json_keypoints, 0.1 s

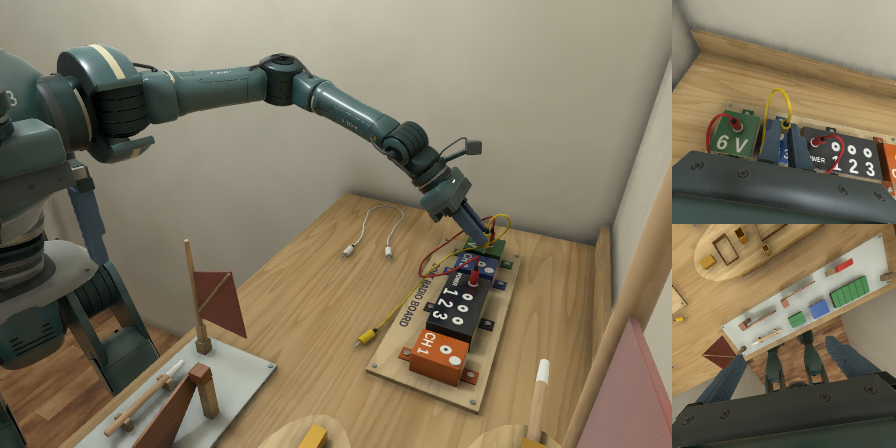R 416 -26 292, 0 0 -100, 0 -100 0, 110. L 540 598 103, 69 18 -70, 26 -97 0, 12. Base. Camera 815 -73 516, -59 64 -49, 74 68 -1
{"right": {"points": [415.7, -26.2, 411.9, 415.7, 38.8, 291.9, 415.7, -91.2, 291.9]}, "left": {"points": [456.8, 576.0, 186.1, 544.2, 583.0, 102.7, 536.0, 613.4, 102.7]}, "base": [0.0, 0.0, 0.000]}

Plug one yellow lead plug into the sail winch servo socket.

{"left": {"points": [456.0, 575.4, 180.1, 542.0, 587.9, 96.7, 536.8, 607.2, 96.7]}}
